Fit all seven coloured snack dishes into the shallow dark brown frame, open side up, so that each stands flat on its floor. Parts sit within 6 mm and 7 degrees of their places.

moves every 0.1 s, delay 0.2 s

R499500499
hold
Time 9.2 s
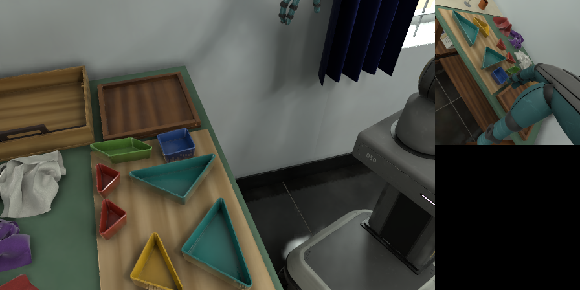C543 R549598466500600500418500443080t513490603i520589604m505589605e633551439

Ri501500500
Rm501500500
Ri502500500m502500500
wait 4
R498500499i500499500
R494501493501502499500t500506501i500491501m500494500
R488503484501505498500t500511501i500486501m500488500
R476507468502510497500t500512501i500486501m500488500
R466511454503514495500t500512500i500488500m500488500
R459514444503518494500t500511500i500489500m500488500
R456515440503519493500t500512500i500490500m500488500
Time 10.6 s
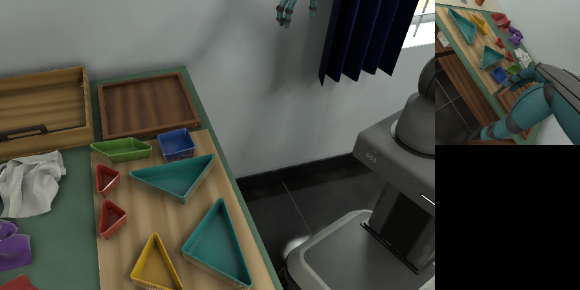C543 R547598463501600501415502447069t513497605i520578605m505581605e632549436

R455515439502519493500t500512500i500488500m500488500
R454514439502519494500t500511500i500489500m500488500
R454514439502520494500t500510500i500494500m500490500
R454514439501520494500t500505500i500496500m500495500
R454515439500520493500t500504500m500497500
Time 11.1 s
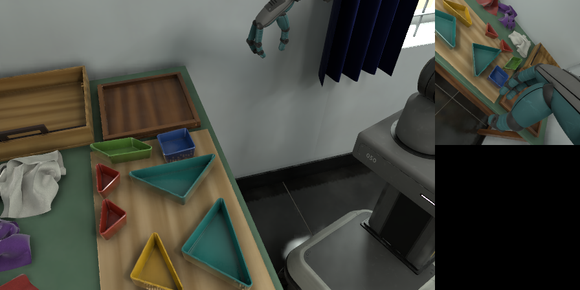C543 R527605435514599504404515475031t513516605i520558606m505561605e620546424

R454515439500519493500t500502499i500497499m500498499
R455515439500519493500t501509497i500495498m500495498
R455514440500519494500t500501500i500499500m500499500
R458513444499518494500t500505499i500498500m500498500
R463512450499516495500t501509498i499496499m500496499
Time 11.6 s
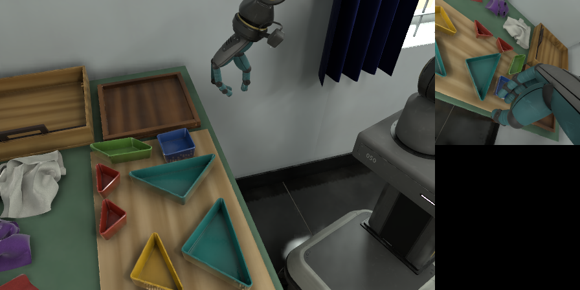C543 R509611410525597500403525502018t513523604i520553605m505555605e598551407

R473510463498512496500t500498501i500502501m500501501
R482507475499508498500i500504501m500503501
R491503488499504499500
hold
hold
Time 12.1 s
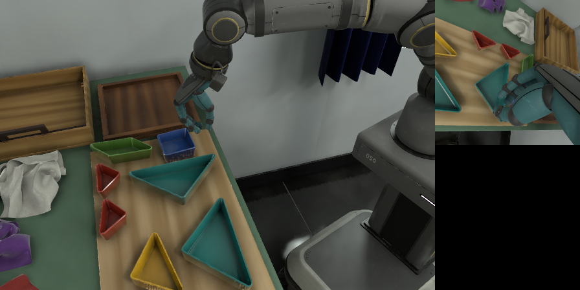C543 R493617386533594491410534526013t513527604i520553605m505553605e580566395

hold
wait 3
R499499501
hold
hold
hold
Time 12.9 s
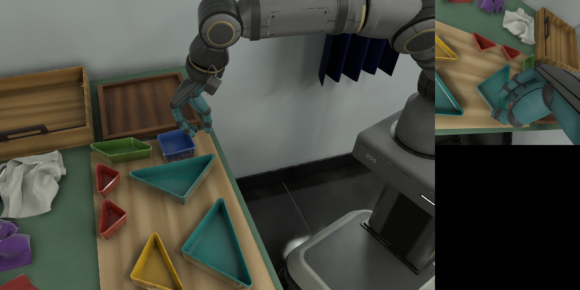C543 R492617385533594490410534527018t513524605i520555606m505555605e579567394

hold
R501499499
R502499499 B501499499
R503499498
R503500498 B502498498
R504500497e505498495 B503497498
R505500496500499500500 B503496497
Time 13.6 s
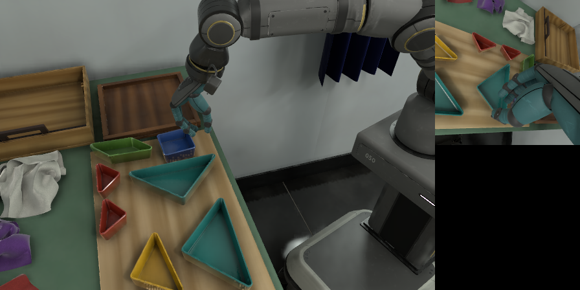C543 R492617385533594490410534528018t513524605i520555606m505555605e579567394

R506501495 B503495497
R508499494 B504495497
R509500494500499500500 B505495496
R510499492 B505494495
R511500492500499500500 B506493495
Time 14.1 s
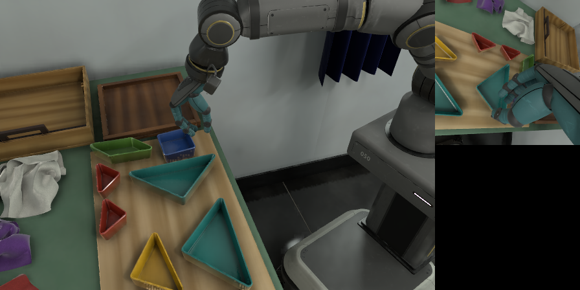C543 R492617385533594490410534528018t513524605i520555606m505555605e579565394

R512499492500499500500 B506493495
R512500491 B507492494
R514499490500498500500 B507492494
R514500490 B507491494
R516500488500498499500 B508491493
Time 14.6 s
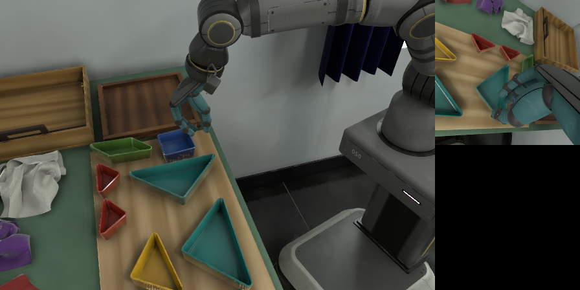C543 R491617386532594490410534528018t513524605i520555606m505555605e579562395

R516500488 B508490492
R516500487500498500500 B509489492
R518500487500498500500 B509489492
R518500487500498500500 B509489492
R519499486 B510489492
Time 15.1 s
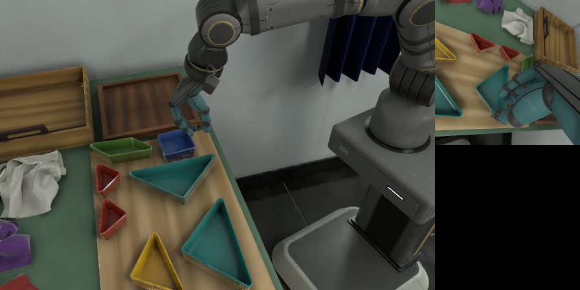C543 R491617386532594490410534528018t513524605i520555606m505555605e578558398

R520499486500498500500 B510488491
R520500485500498499500 B510488491
R520500485500498499500 B510487491
R521499484500498499500 B511487491
R521500484500497500500 B511487490
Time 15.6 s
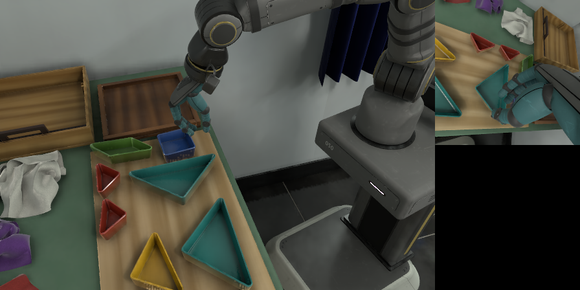C543 R491617386532594490410534528018t513524605i520555606m505555605e576554403

R522500484 B511487490
R522500484500498500500 B511487490
R522500484499498499500 B511486490
R522500484500497499500 B512486490
R522499484 B512486490
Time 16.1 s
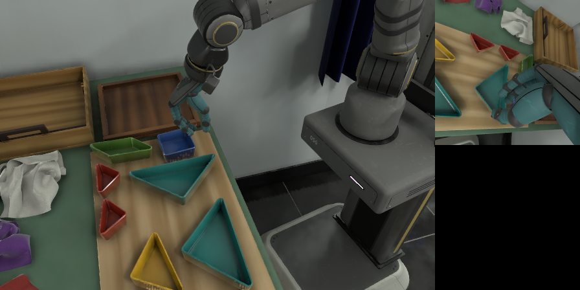C543 R491617386532594490410534528018t513524605i520555606m505555605e574551410

R522500483500498500500 B512487490
R523500483500498500500 B511487490
R523500483500497500500 B511486490
R523499483 B511486490
R522500484500498499500 B512486490
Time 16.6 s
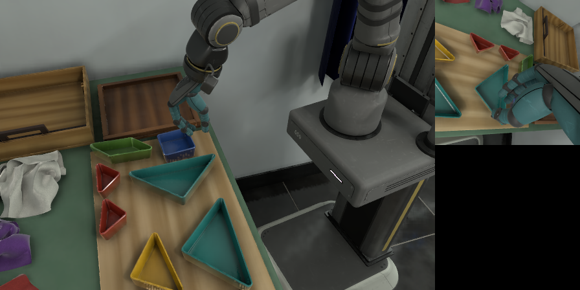C543 R491617386532594490410534528018t513524605i520555606m505555605e570548419

R522500483500498499500 B511487490
R521500484500497499500 B511487490
R522499484 B511487490
R521499485500498500500 B511487490
R520500485499498500500 B511487491
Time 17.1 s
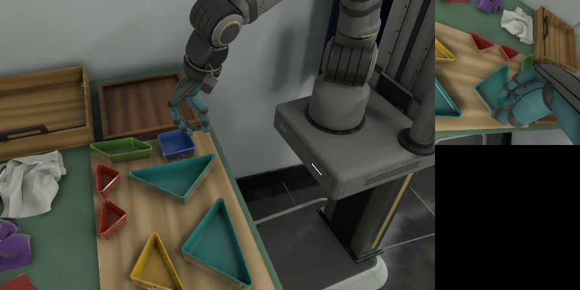C543 R491617386533594490410534528018t513524605i520555606m505555605e564547428

R520500485499498500500 B510488491
R520500485500498500500 B510488491
R519499486500498500500 B510488491
R518500487500498499500 B510489492
R517500487500498499500 B509489492
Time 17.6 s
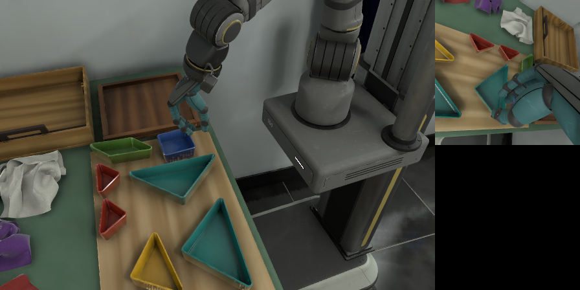C543 R491617386532594490410534529018t513524605i520555606m505555605e558546436

R518500486500498500500 B508489492
R517499488500498500500 B508490493
R516500489 B508491493
R514500489500498499500 B508491493
R513500489 B507491494
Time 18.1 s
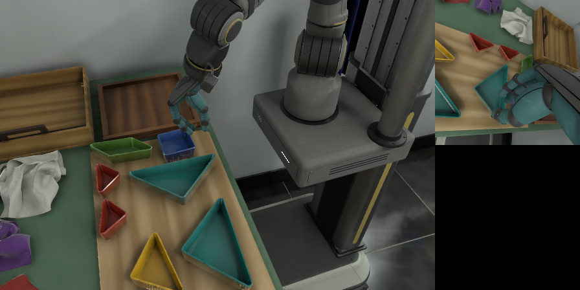C543 R491617387532594490410534528018t513524605i520555606m505555605e553546442

R512499491 B507492494
R512499491500499500500 B506493494
R511500491 B506493495
R511500492500498500500 B506494496
R509500494 B505494496
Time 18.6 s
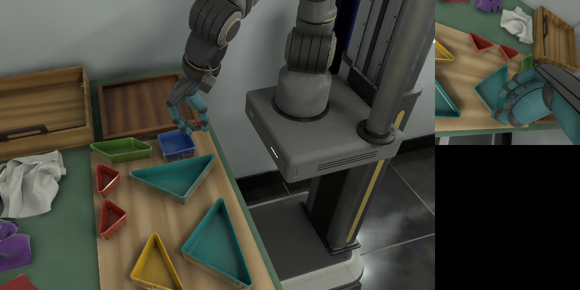C543 R490617386533594490411534529018t513524605i520555606m505555605e548546445

R508500494 B504495496
R507499495 B503495497
R506499495 B503496497
R505499496500499500500 B503497497
R504500497 B502498498
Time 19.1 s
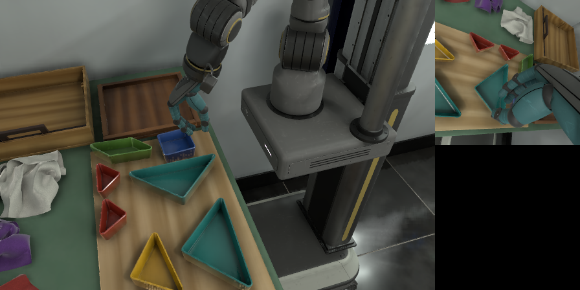C543 R491617386533594490410534529018t513524605i520555606m505555605e546546448

B502498499
R501500500
R500500500
hold
hold
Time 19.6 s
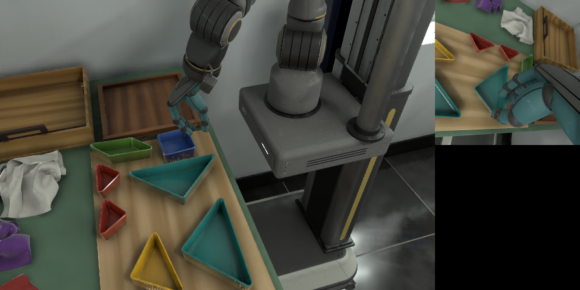C543 R491617386533594490410534528018t513524605i520555606m505555605e544546448

hold
R495501495
R489503487
R480510473
R472519461
R468528454
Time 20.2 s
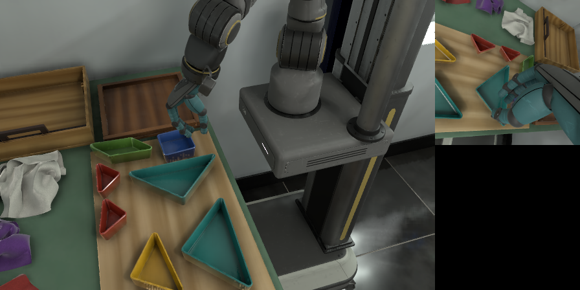C543 R490617385533594490410534528018t513524605i520555606m505555605e544546446

R467536454
R468542456
R469546458
R471548461
R473549463
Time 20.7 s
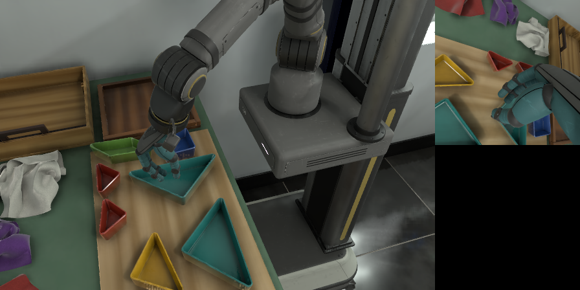C543 R477630365533594491411534529018t513524605i520555606m505555605e535555422

R475546467
R479541471
R484533479498499501500
R490525487
R494514494
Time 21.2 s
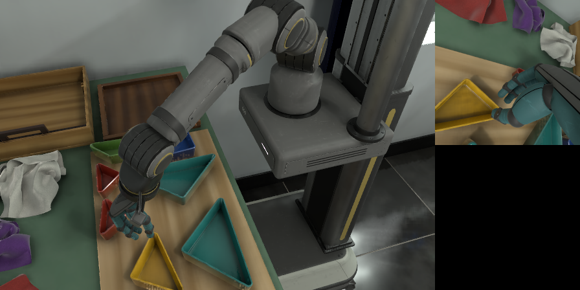C543 R465651348533594491411534529018t513524605i520555606m505555605e523575405

hold
hold
hold
R501505501500501500500
R501511501
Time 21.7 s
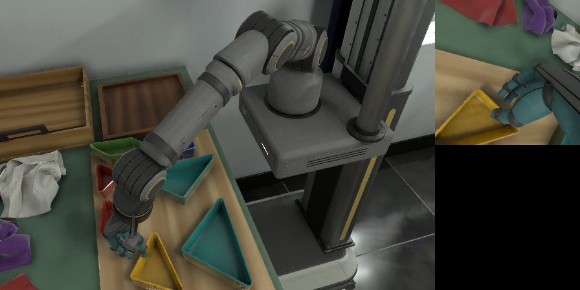C543 R462658345533594490410534527018t513524605i520555606m505555605e520581402

R501517501
R500519501
R500516501
R499511501
R499506501
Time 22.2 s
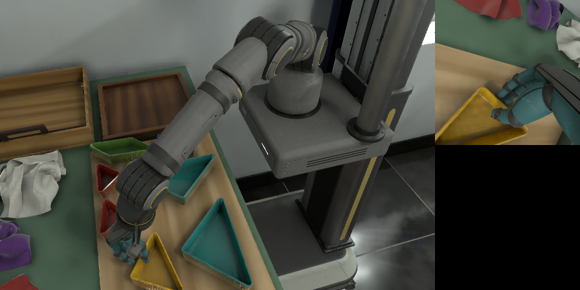C543 R463664345533594490410534528018t513524605i520555606m505555605e520584401

hold
hold
hold
Rt500504500i500496500m500497500
Rt500506500i500494500m500495500
Rt500506500i500494500m500495500
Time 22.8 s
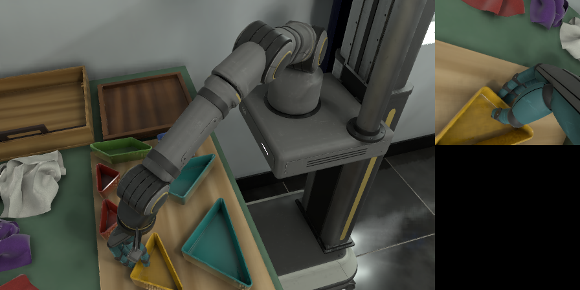C543 R462667345533594490410534528018t513524605i520555606m505555605e520585400

Rt500505500i500493500m500494500
Rt500505500i500493500m500494500
Rt500505500m500494500
R500498501t500503500i500498499
R500494501t500508497i499494498m500497498
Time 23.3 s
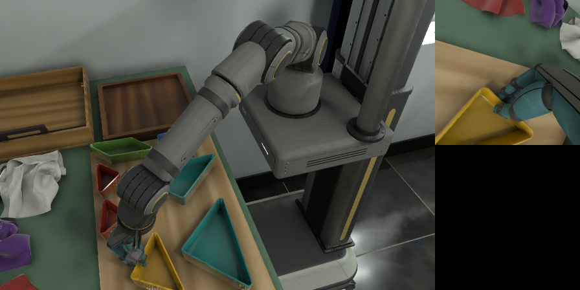C543 R462667345532594490410534528002t513531605i520546607m505547606e520585400

R500488501t501516493i498491496m499494496
R500478501t502522490i497490496m499492495
R500472501t503522490i498492496
R500472501i498494497
R500477501t504521491
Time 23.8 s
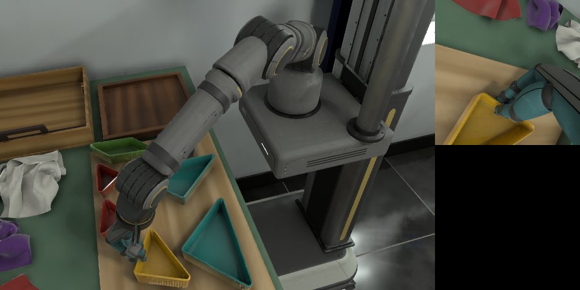C543 R463662345532594490410534528000t511531605i519541605m505545605e520583401

R499485501
hold
hold
hold
R498494508500501499500
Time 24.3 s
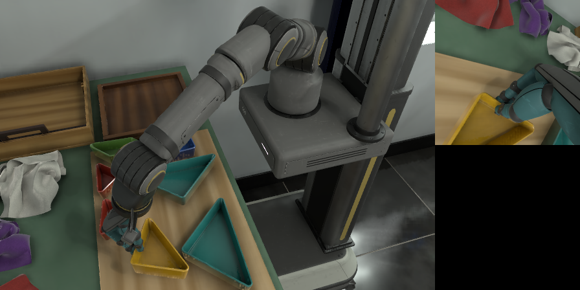C543 R462654345532594490410534528000t511531605i519542605m505545605e521580402

R495489518500503499500
R490488537500508499500
R486492553501511500500
R483496565501514500500t505521491i499494497
R481498569501514499500
R481498571501515499500
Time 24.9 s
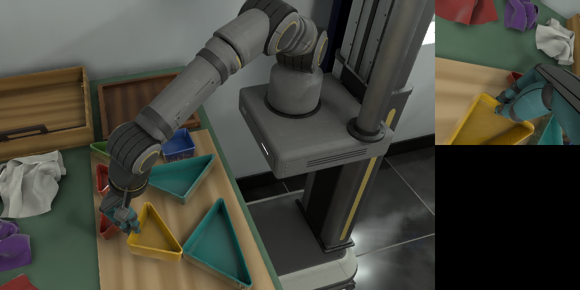C543 R459651356532594487413534535000t511531605i519542605m505545605e522573407

R481499570501515499500
R481499570501515499500
R481499570501514499500
R481499571501514499500
R481499571501514499500
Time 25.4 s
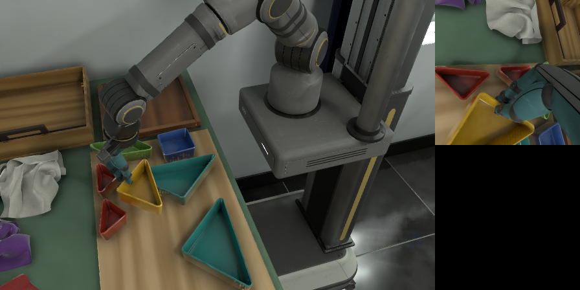C543 R451651383529594482422534553000t512531605i519541605m505545605e521564418

R482500570501515499500
R482499570501515499500
R482499570500515499500
R481499570500515499500
R481500569500515499500t506521490i499495497
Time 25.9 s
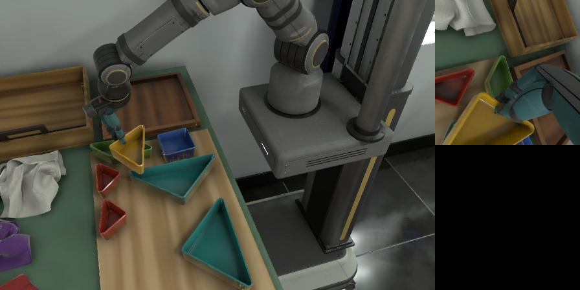C543 R442651418525594476439535571000t512531605i519541605m505545605e516561426

R481499570501514499500
R481499570501514500500
R482499570501514500500
R482499569500515499500
R482499569500515499500
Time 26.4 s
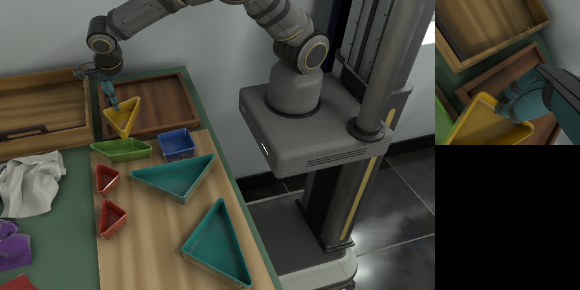C543 R433651449520594471457535583000t513531604i520541605m505545605e507564435

R481501569500515499500
R482503569500514500500
R483505565500513500500
R486507557500512500500
R489508542501509500500
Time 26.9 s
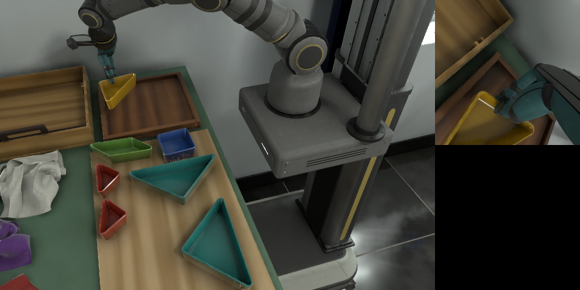C543 R424651481515593467478535591000t513531604i520542605m505544605e495574447

R493507528501506500500
R496504514
hold
hold
hold
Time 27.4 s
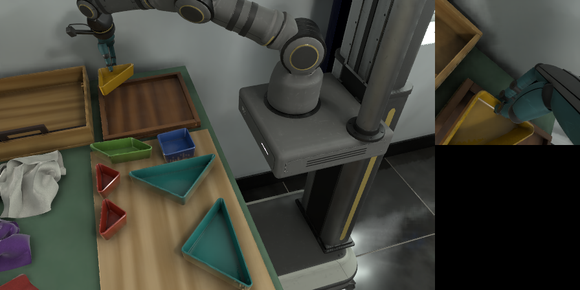C543 R419654499511593466490535593000t513531604i520542605m505544605e489585458

hold
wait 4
R500502499500499503500
R501506498501497504500
R501510498501497504500
R501513499
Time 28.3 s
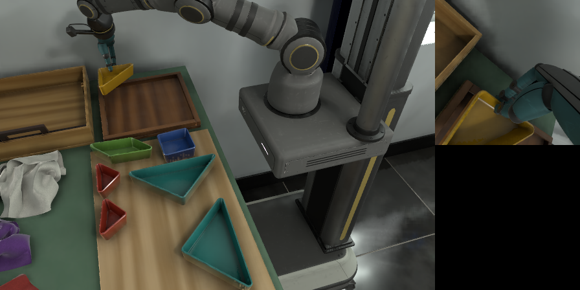C543 R419655499510594467490534593000t513531604i520542605m505544605e489585458

R501516500
R500517500
R500516500
R499513501
R499510501
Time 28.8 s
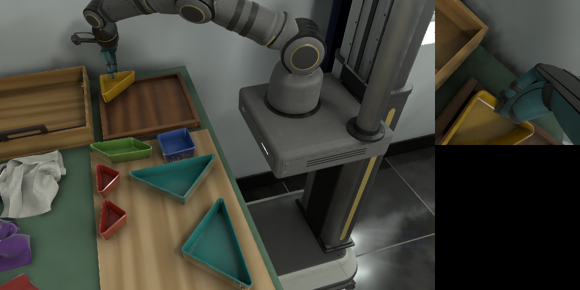C543 R419660498508594468486533593000t513531604i520542605m505544605e489584456

R499507501
hold
hold
hold
Rt502511496i499497499m500496498
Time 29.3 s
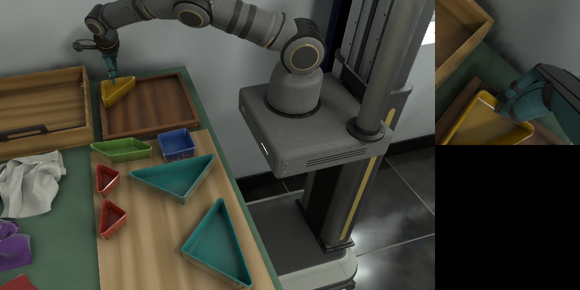C543 R418666499508594468486533593000t513531604i520542605m505544605e488587457

Rt500501500i500501500m500499500
Rt500499500m500501500
Rt500499500i500502501m500502500
Rt501499499i500503501m500503500
Rt501499499i500504501m500504500
